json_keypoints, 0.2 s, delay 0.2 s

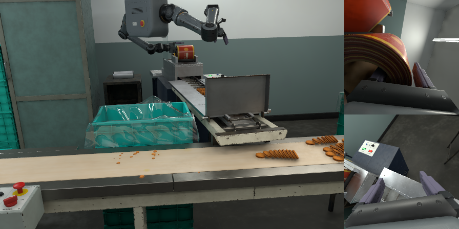R 407 -350 1337, 66 14 -74, 6 -99 -14, 94. L 510 172 1269, 85 -53 0, 0 0 100, 62. Base. Camera -1377 -1807 1472, 63 72 -29, 75 -67 -3
{"right": {"points": [328.5, -366.8, 1425.5, 404.2, -293.5, 1344.5, 410.6, -406.2, 1328.7]}, "left": {"points": [407.9, 235.3, 1268.9, 510.0, 172.1, 1310.2, 510.2, 172.4, 1227.7]}, "base": [0.0, 0.0, 0.000]}

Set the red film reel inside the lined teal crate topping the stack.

{"left": {"points": [407.9, 235.3, 1269.0, 510.0, 172.2, 1279.5, 510.0, 172.3, 1258.4]}, "base": [-0.1, -0.1, 0.000]}
